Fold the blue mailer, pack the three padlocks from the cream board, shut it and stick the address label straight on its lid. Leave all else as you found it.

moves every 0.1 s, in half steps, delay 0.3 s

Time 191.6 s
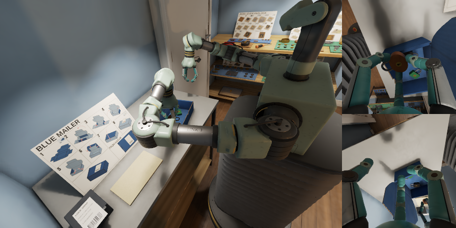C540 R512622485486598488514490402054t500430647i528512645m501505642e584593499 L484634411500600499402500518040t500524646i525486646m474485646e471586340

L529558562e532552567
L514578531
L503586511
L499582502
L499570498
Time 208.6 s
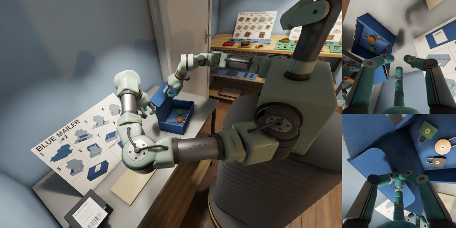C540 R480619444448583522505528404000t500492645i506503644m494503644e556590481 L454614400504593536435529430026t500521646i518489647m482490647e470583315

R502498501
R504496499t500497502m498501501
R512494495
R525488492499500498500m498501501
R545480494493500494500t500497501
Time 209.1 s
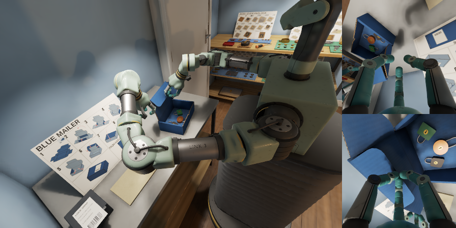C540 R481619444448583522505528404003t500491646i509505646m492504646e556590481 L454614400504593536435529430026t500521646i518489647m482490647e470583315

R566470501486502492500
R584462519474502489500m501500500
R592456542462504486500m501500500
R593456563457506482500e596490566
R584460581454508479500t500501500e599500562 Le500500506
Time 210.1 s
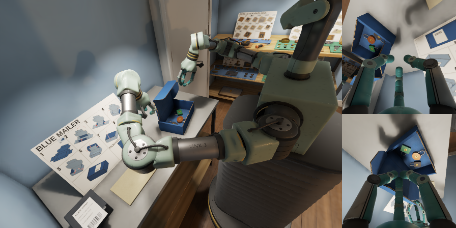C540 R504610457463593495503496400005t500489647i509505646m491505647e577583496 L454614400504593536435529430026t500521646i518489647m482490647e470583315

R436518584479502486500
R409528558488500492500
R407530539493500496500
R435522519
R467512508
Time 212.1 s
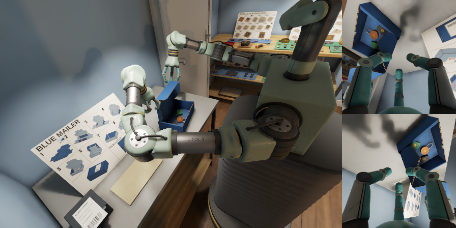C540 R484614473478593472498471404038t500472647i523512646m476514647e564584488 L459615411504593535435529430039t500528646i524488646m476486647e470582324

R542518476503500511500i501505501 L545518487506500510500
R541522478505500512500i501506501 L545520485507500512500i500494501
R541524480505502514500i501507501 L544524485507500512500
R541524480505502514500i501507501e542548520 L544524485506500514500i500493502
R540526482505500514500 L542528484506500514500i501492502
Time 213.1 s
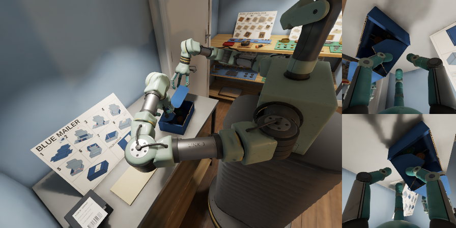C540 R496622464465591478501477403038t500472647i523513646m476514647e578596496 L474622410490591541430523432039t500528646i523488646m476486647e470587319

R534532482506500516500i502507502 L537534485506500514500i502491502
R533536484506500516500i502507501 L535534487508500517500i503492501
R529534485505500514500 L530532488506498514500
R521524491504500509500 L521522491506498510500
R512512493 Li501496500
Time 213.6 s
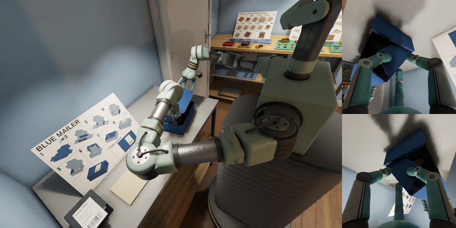C540 R503629461455587482504482402040t500472647i524515647m476514647e587604498 L480629407482588544428519433040t500528646i523485647m476486647e470592316

Ri500504500 L507504498501500502500i500497500
Ri499503500 Li499498500m502500500
Rm503501499
Ri498502499 L502498499i499499500
R503500497i498501499 L498496491i498499500
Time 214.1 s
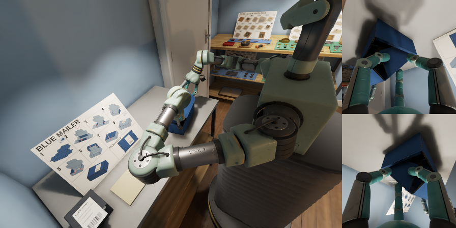C540 R506633460450585484505484401042t500472647i526516647m474514647e593610499 L483633406476585547427517433043t500528646i526483647m475486647e471596315

R507504496500498500500m504501499 L493492481i498500500m503499500e503508482
R510506494502496501500i498501500 L496486468496500499500
R512508493502494501500i498501500 L507484458492502500500i497500499m503500499
R510506494502494501500m506501499 L535484456482504499500i499501499m500501499
Ri497500499m507501499 L564488457473508499500i500502499m499501500
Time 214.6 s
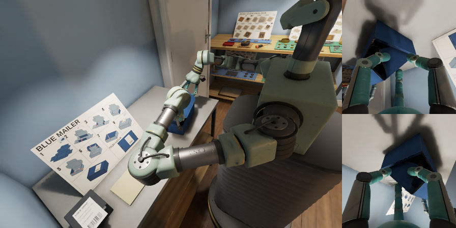C540 R506633460450585484505484401042t500472647i525516647m473514647e593610499 L483632404476585547427516433041t500528646i525484647m476485647e471596313

Rm507500499 L585492461467510499500
L595494464465512499500
R502500499i497501500m507499499 L598496475465512499500i500501500
L598498491466512497500m500497500
Rm505498499 L585500529473508499500
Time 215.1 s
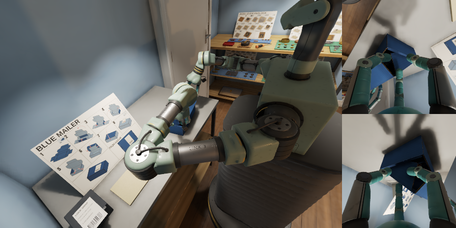C540 R507634459450585483508485401041t500472647i525514646m475515647e594611499 L492630396479591535425507435039t500528646i524485646m476488646e470588314

L570502569e518472638
L557504603492502500500
Rm505498498 L551506618
Rm505497498 L545508622
L541510617e539522614
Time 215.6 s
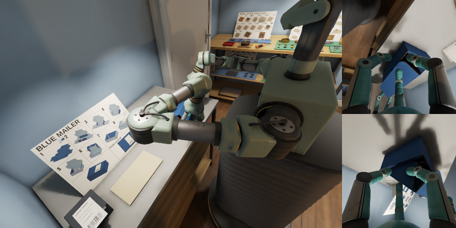C540 R507634459450585483508485401040t500472647i524514647m476515647e594611499 L509631400481596519421496439040t500528646i524486646m476486646e471574335

L524516596
L505522566
L486526538
Ri499502500m504497499 L476528520
L469526514
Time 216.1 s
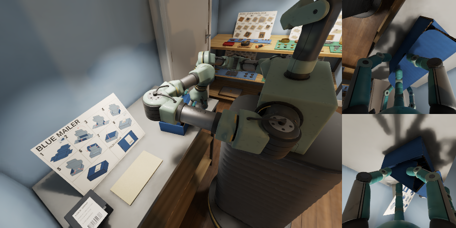C540 R508634460450585483508485401039t500472647i524514646m476514647e594611499 L516633423481597518421496439040t500528646i524486646m476486646e478576361

L468524512
L473518509
Rm504499499 Lt500501501
hold
Ri499503500m503499499
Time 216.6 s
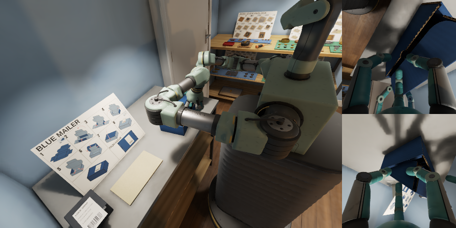C540 R507634459450585483508485401038t500472647i524513646m476513646e594611499 L511639428481597518421496439039t500527646i524486646m476486646e479583363

Lm497502501
Rm503500499
R501500496 L499498498
R504502495502498499500 Lm496502501
R506504493503496497500i500503501 L501498498
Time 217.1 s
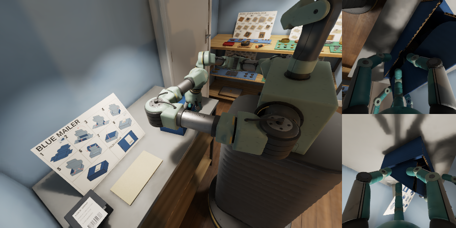C540 R507634459450585483508485401038t500472647i524514646m476513646e594611499 L510640428481596519420496440039t500528647i524486646m478485646e478584362

R508506492503494497500 Lt500500499m496503500
R508508492503494497500i501503501 L501498496m496503500
R510510492503492497500m506501500
R511512491504492495500m507502499 L501496496m495503501
R511514491504492495500i502502500
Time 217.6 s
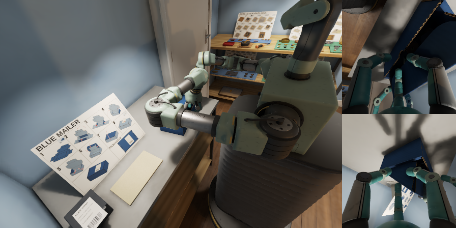C540 R508635459451585483510486401040t500472647i523514647m473512646e594611499 L510640428481596518420496440039t500528646i524486646m477486646e478585362

R509514490504494495500m509503499
Ri501499500m510503499 Lm495502500
R506508493503496497500i500498500m511503499
Rm512503499
Rm515506498 Lt500501501m494501501
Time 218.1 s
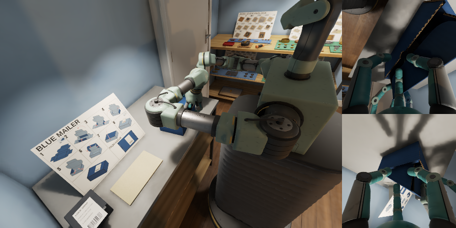C540 R510636458453586483513487402043t500472647i525516647m470510647e595611499 L511640428481597518420496440039t500528646i524486646m477487647e478585362

Rm516506498 Lm493501501
Rm517507497
R504506493m517505497 L499496498505500505500
R504508493 L501498498507500512500m492501501
Rm518506496 L503500497511500520500
Rm518506496 L503500497513500522500
R505506491m518507496 L503500497512500524500
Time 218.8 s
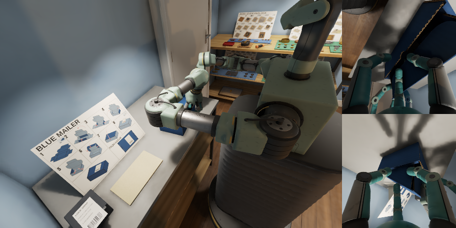C540 R510636459453586483514488402042t500472647i524514647m471511647e595611499 L511641428480596519420496440039t500529647i524486646m477486646e479585362

R502506492502496499500m516506496 L503500497512500524500t500499500
L503500497511500520500
Rm515505496 L501498498507500512500
hold
Rm512503497 Lm493502500
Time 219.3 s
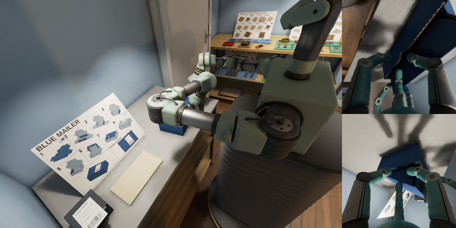C540 R510637458453587483514488402039t500472647i524514647m479516646e595612499 L511642428466590526421487440040t500528647i524486646m476486647e480583365

Rm511503497
Rm510503497 Lt500501499
R505504495503494497500m509502497 L502492499e500508500
R505508497507482496500 L512490493m494503501
R505514497514468495500m508502498 L518484480500500500500t500501500
R504518499516458494500 L508474456497504497500i498501499m499502500
R504520501516452494500 L489468433492510492500t500495499i493504498m508503498
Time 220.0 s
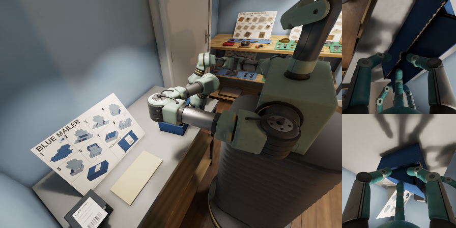C540 R510637458453587482516489402039t500472647i524514647m479515646e594612499 L512642427463589527421486440040t500528646i524486646m475486646e481583366

R504524501514450494500m505501499 L467462414489514487500t500490497i487507495m515505495
R502526499513454491500m503502499 L452462404486516484500t500489497i487507495m516506494e451500375
R505528497508464492500m500499500e484518489 L444462402486518484500t500504501i506497502m497497501e456506366
R505526495506476493500m499498501 L440462401485518486500t500508503e463510361
R507522496502488494500m497498501 L436464400487520488500m490494504
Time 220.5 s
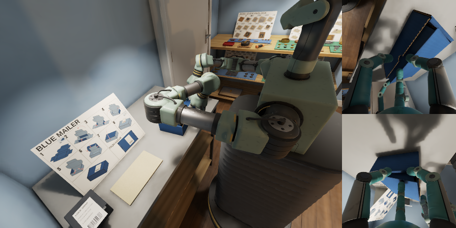C540 R511641458462590478543496410037t500472647i524514647m483517645e592612498 L510637417469591526418487445025t500522644i516491643m482490644e475578354

R505514497m498500501 L428466399488520492500
R502502499501500496500m497500501 L418470399491522502500
R501488498501504496500m497500501 L406474398493524511500
R496472499502508494500m496500501 L399476398495526517500
R492454498502514492500 L395478397494526521500e518532360
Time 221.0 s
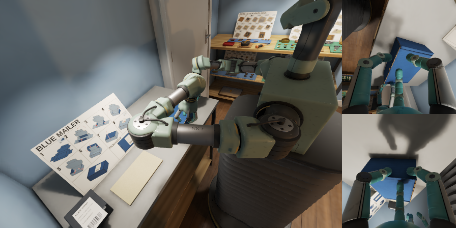C540 R512646458469592476554496416037t500472647i524514647m480514645e591614497 L498630398480596520410490457039t500528647i524486646m476486646e470579325

R492440500503518488500 L395480399494526523500
R491438502502522486500 L405482408494524521500
R490440508501530482500 L433486434496516515500
R491450512501536480500
R491460516502542478500
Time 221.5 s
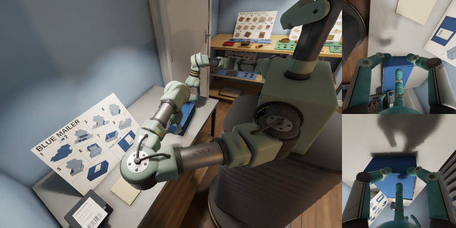C540 R511641458472594479549495413039t500472647i524514647m476514646e588609497 L479626380474594521406480472040t500528647i524486646m476486646e472583302

R493468519504544478500
R492474521504546478500
R493476519506546479500
R493476519506546479500
R493478517507542483500
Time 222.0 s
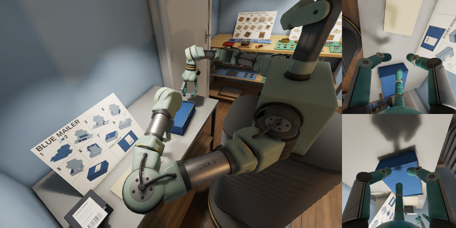C540 R509631460481597486526491404040t500472647i524514647m476514646e581595497 L470625371469593522406473480040t500528647i524486646m476486646e475586292

R497484512505528489500
R500490508
R501494502501506498500
hold
hold
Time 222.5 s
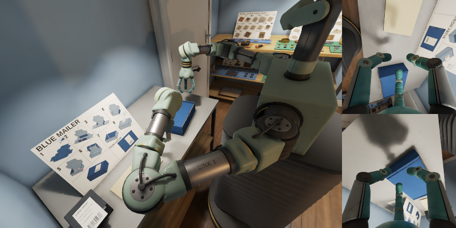C540 R507628464491599494495493400040t500472647i524514647m476514646e576584495 L470625371469593521406473479040t500528647i524486646m476486646e475586292

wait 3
R501498498
L502498499
hold
R502498499
hold
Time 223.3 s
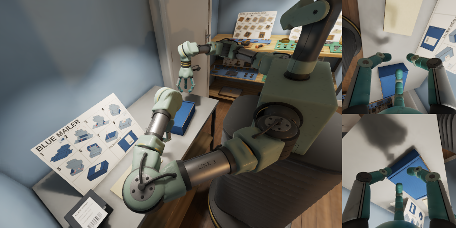C540 R507627465491599494493493400040t500472647i524514647m476514646e575583495 L470625372469593521406473479040t500528647i524486646m476486646e475586292

hold
B498499502
B489495510
B476488521
B467484529
B467484529
L508492500 B477489520
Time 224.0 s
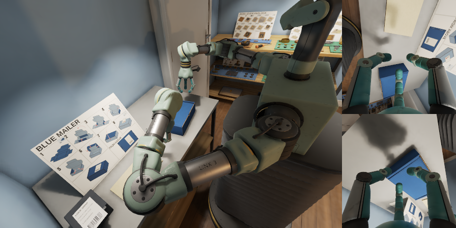C540 R506628463492600494495493400040t500472647i524514647m476514646e577583494 L472626369469593521406474478040t500528647i524486646m476486646e483586287

hold
hold
hold
hold
hold
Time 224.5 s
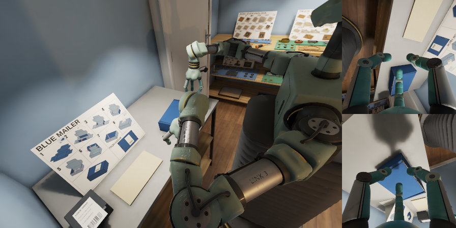C540 R516626455491599493502494400040t500472647i524514647m476514646e579583491 L488624359466592519408472471040t500528647i524486646m476486646e498586280

hold
hold
hold
hold
hold
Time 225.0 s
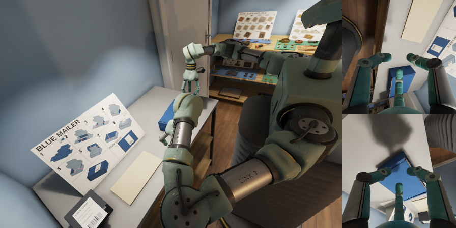C540 R514627454492599493502494400040t500472647i524514647m476514646e579583491 L486625359467593519408473471040t500528647i524486646m476486646e497585280

hold
hold
hold
R496498514500502500500 L485502477498508514500
R487498525 L465510453497514526500
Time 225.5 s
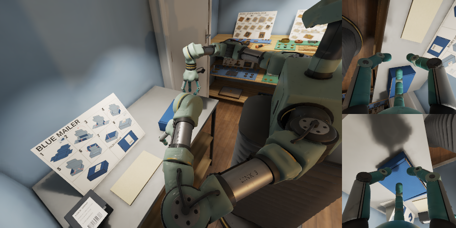C540 R513627455492599493501493400040t500472647i524514647m476514646e579583491 L485625359467593519408473471040t500528647i524486646m476486646e497586280

R480498536500504500500 L450516432496520536500
R479496538500504500500 L444516425495522542500
R479496540502504501500 L442516422494520544500
R481498540502504501500 L442516422492520545500
R480498542502504501500 L442516422490518545500
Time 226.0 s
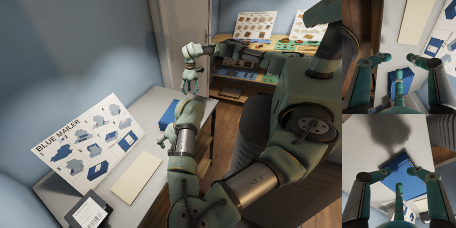C540 R512627458492599493500493400040t500472647i524514647m476514646e579583491 L481626354459589520410464477040t500528647i524486646m476486646e501589273

R481498540500506500500 L442516422490518545500
R486498529 L441516422488516544500
L441518422487516546500
L439518421487514546500
L439518419487512548500
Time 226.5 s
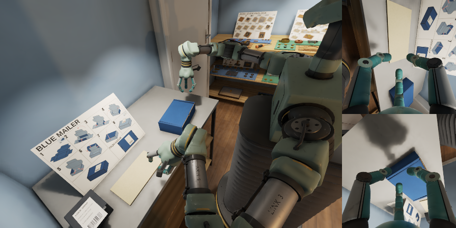C540 R507627466492600494497494400040t500472647i524514647m476514646e578583490 L468630338437575523422438491040t500528647i524486646m476486646e514594256

L438518417485510548500
L435520412485508546500
L431524404488506542500
L429528396492504537500
L429530389497504532500
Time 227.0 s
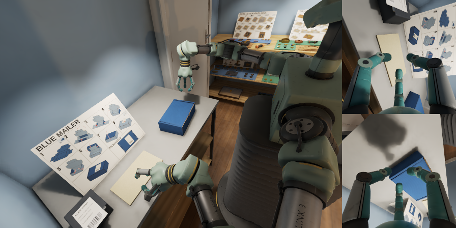C540 R506627468492600494496494400040t500472647i524514647m476514646e577584490 L454634320418552523448415505040t500528647i524486646m476486646e530590242

L432530386501502525500
L432532384505502520500
L437530389505502518500
L456522419
hold
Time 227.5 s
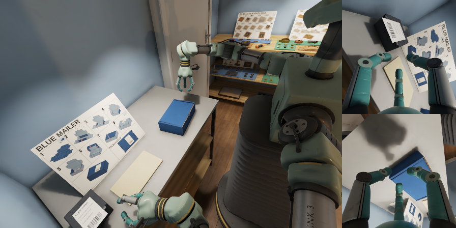C540 R506627468492600494496494400040t500472647i524514647m476514646e577584490 L438640299408532523469405508040t500528647i524486646m476486646e535587239

L494502484
hold
hold
hold
hold
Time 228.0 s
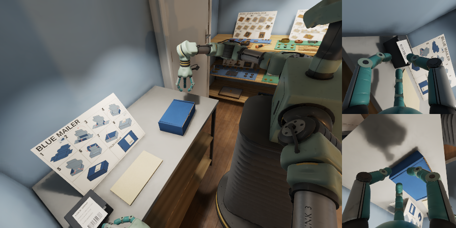C540 R506627468492600494496494400040t500472647i524514647m476514646e577584490 L431644286407526525475403507040t500528647i524486646m476486646e535588239

L485502510t500495500i496502500m504502500
L468506518
L458506524t500495500i496502500
L457504521t500496500i496502500m504502500
L462502519t500499500i499500500m500501500
L469498514t500492497i491505496m509505496
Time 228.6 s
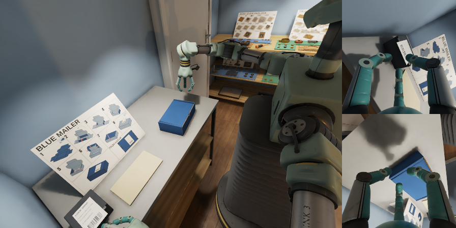C540 R506627468492600494496494400040t500472647i524514647m476514646e577584490 L429644287407526525475403507034t500524647i522487646m478487646e533589240

L472496513t500499500i498501500m502501500
L475496510t500494498i493504497m507504497
L483496510t500489496i487508494m513507494
Lt500502501i502499502m498499502
L499496502i505497503
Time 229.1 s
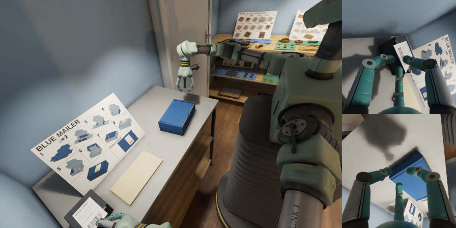C540 R506627468492600494496494400040t500472647i524514647m476514646e577584490 L421645291407526525475403507019t500518645i515491645m485491644e529595244

hold
hold
hold
Lt500495500i496502500m504503500
hold
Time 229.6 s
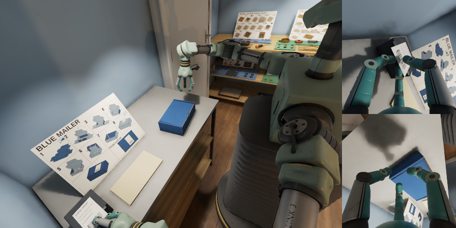C540 R506627468492600494496494400040t500472647i524514647m476514646e577584490 L418645292407526525475403507021t500519646i516491646m484491646e527596245

Lt500495500m505503500
Lt500495500i496503500m505503500
Lt500495500i496502500m505502500
Lt500495500i496502500m505503500
Lt500495500i496503500m505503500
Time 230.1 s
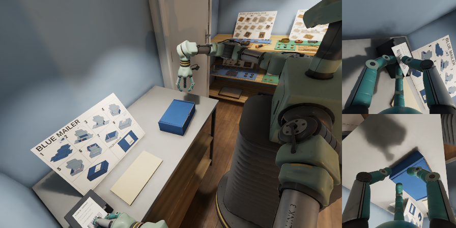C540 R506627468492600494496494400040t500472647i524514647m476514646e577584490 L418645292407526525475403507014t500515647i513492646m487493647e527596245

Lt500495500i496503500m505503500
Lt500500499i496503500m505503499
Lt500498499i498501499m503502498
Lt500493496i493504495m509506494
Lt500487494i488507492m514508490
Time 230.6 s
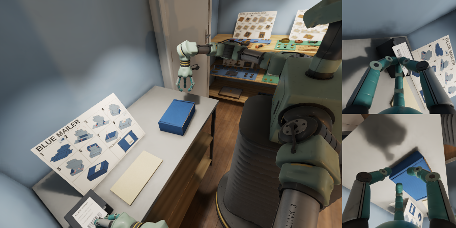C540 R506627468492600494496494400040t500472647i524514647m476514646e577584490 L419645292407526525475403507003t500509648i508495647m492495648e527596245

Lt500485492i486509490m518510488
Li486509490m517510488
L504490499t500487493
L504480499
L507466498499500498500
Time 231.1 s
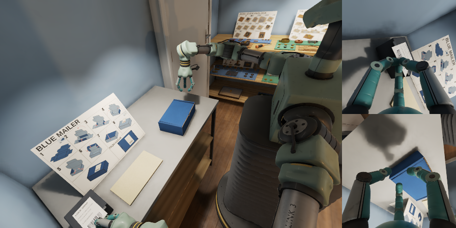C540 R506627468492600494496494400040t500472647i524514647m476514646e577584490 L418645292407526525475403507000t500508646i506496646m494496647e527596245

L509452496496498493500
L512442493492498490500
L514434494490500485500
L517432492488500482500
L519430493489500480500
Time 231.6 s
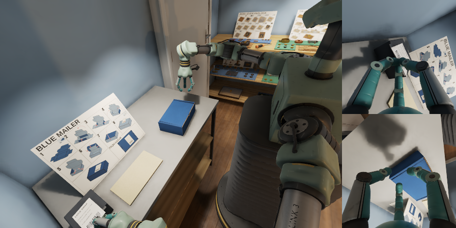C540 R506627468492600494496494400040t500472647i524514647m476514646e577584490 L419641291407528524473404508000t500508646i506496645m495496646e528594244

L522430489487500480500
L525430492485502477500
L534424505485502473500
L548418530482502468500
L561428566483500471500
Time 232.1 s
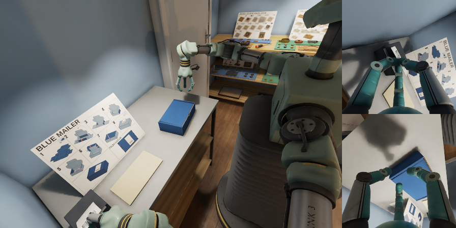C540 R506627468492600494496494400040t500472647i524514647m476514646e577584490 L421628289411541520462409515000t500508646i506496645m495496646e532587241

L568448601486500475500
L568470624490498483500
L567480634493496488500e426520552
L566482636494496490500e418518567
L566482636494496490500e410512579
